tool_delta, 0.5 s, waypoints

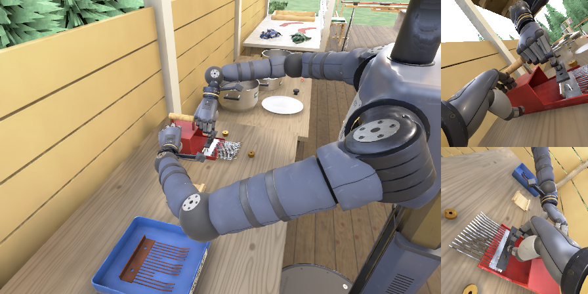R -39 560 883, 0 100 1, -28 1 -96, 4, tips 15 33 124, 16 59 126, 7 45 63, -10 43 56, -22 42 51. L -160 564 842, -5 70 71, 5 71 -70, 52, tips 15 -15 124, 21 -81 125, 4 -83 125, -13 -79 122, -28 -81 110. Base. Camera 628, 0 57 82, 100 0 0

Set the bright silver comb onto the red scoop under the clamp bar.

R498500516500500500496t501513496i502489496m500499501r500500500l501500500 L500509511498500499485t500500500i499507500m500511499r500500500l500500500 B500500500
